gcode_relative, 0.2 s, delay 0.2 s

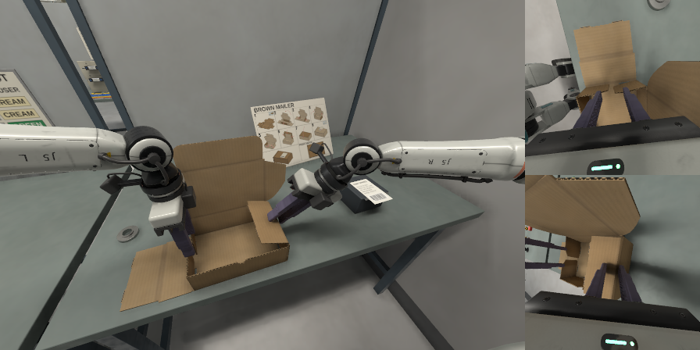R 449 -156 896, 26 54 -80, 3 -83 -55, 28. L 450 79 885, 1 -1 -100, 100 1 1, 51. Base. Camera 149 -24 1276, 78 -23 -59, -28 -96 0

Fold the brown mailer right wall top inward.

T1 G91 G1 X9.4 Y3.2 Z34.1 A3.2 B-1.7 C0.0 S30.0
T2 G91 G1 X4.7 Y-1.1 Z7.1 A-0.2 B-0.4 C0.0 S51.2
M100 (base) -0.3 0.2 0.0
